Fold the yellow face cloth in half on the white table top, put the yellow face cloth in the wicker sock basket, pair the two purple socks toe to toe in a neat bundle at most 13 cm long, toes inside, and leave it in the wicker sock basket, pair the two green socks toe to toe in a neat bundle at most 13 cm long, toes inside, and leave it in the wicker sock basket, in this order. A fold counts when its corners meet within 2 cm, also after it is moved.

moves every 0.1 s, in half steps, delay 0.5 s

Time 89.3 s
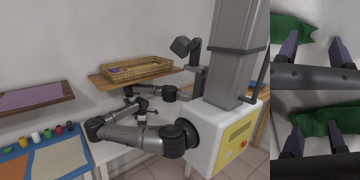C524 R484654512500600500579500439045e558605477 L505656453500600503494503400059e444613397

R576498474503494503500e594494565 L501500504502500499503
R588498466501494504500e603492562
R597496463502492506500 L501500502502500499505
R602496464504492505500 L501500504
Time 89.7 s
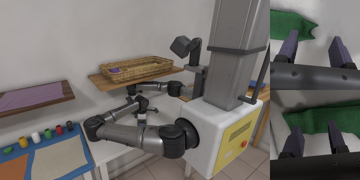C524 R491650509499600501580502441045e571602491 L505654453500600504495504400059e444612397

R602496464503492503500
R601496462503492503500 L499500503
R601496462503492503500 L499498503
R601496462503492503500 L501498504503500501500
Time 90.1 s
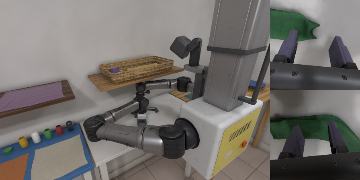C524 R509649503495600504583507445045e593601504 L505654453501600505495505400064e444612397

R599496462502492506500 L501500504503500501504
R599496462502492506500e595494506 L499500504
R600498464503492503500e591494501 L499500504500500500506
R600496464503492503500e594492496
